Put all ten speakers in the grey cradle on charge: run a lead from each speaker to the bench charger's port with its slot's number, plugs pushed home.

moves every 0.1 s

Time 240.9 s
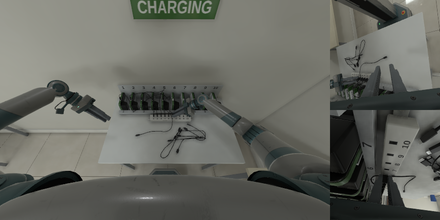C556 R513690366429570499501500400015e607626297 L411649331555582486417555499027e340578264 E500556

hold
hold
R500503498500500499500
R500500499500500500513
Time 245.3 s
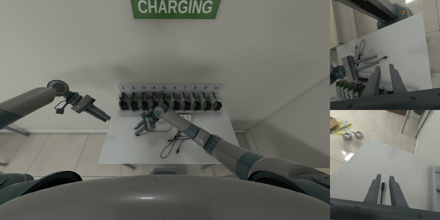C556 R447682327432571482473499596025e563643291 L412649331555582486417555499027e340578264 E500556

R500530499
R501519499
R501509499
hold
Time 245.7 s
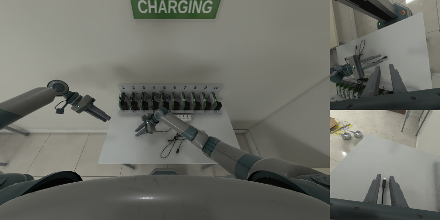C556 R446691326432571482474500597025e561645288 L412649331555582486417555499027e340578264 E500556

hold
hold
hold
R501502500
R501506500500501500500
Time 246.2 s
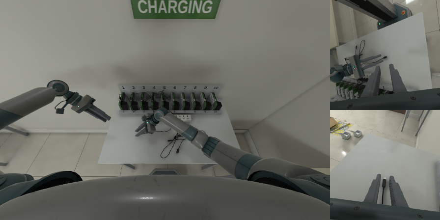C556 R446692327432571482474500597025e561645288 L412649331555582486417555499027e340578264 E500556

R501512500
R501516499500501501500
R501516499
R501514499
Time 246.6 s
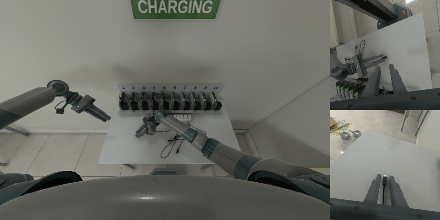C556 R446697327432571482475500597025e560645287 L412649331555582486417555499027e340578264 E500556

R501509500
R501506500
hold
hold
hold
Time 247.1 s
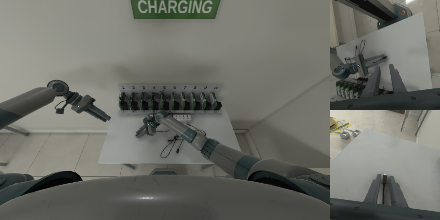C556 R446699327431571482475500597025e560646286 L412649331555582486417555499027e340578264 E500556

R501500499500500500475
hold
hold
hold
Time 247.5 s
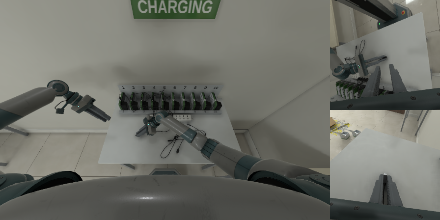C556 R446699327431571482475500597011e560646286 L412649331555582486417555499027e340578264 E500556

hold
hold
R501496499
R501491499501500500500
R501480500503498501500
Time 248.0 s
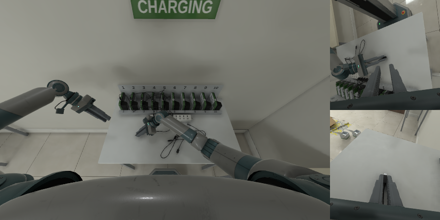C556 R446698327431571483475500597011e560646286 L412649331555582486417555499027e340578264 E500556

R502469501507495502500
R505457503512489503500e513490518
R507449505517484504500
R511443508522479505500
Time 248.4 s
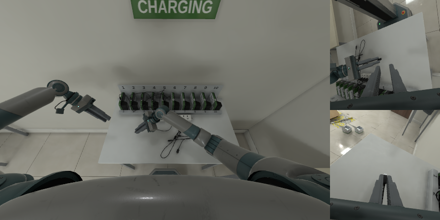C556 R448683329431571485463484591011e564643291 L412649331555582486417555499027e340578264 E500556

R514441511525476505500
R519441515526475505500
R523443518527474505500
R527446522527474505500
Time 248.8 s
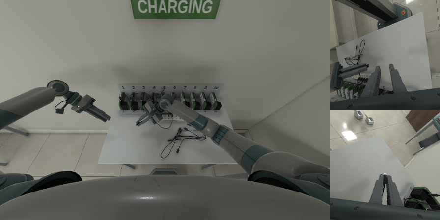C556 R453666333431571487443458571011e573635301 L412649331555582486417556499027e340578264 E500556

R530448525528474505500
R533452528528474505500
R536455530527474504500
R538458532527474504500
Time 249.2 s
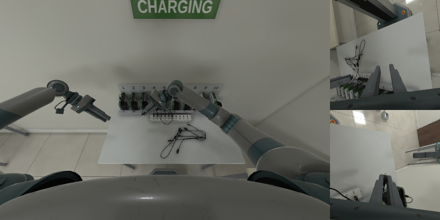C556 R465647344431571489429435527011e583624311 L411649330555582486417555499027e340578263 E500556

R539461534528474504500
R541464535528475504500
R542467536528475503500
R544470537528475503500
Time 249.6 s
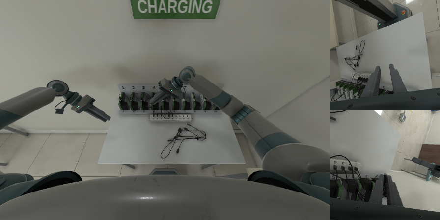C556 R479635357430571492431430482011e593613317 L411649330555582486417555499027e340578263 E500556

R545473538528474503500
R545477539528474503500
R546480541529474502500
R547483541529475502500
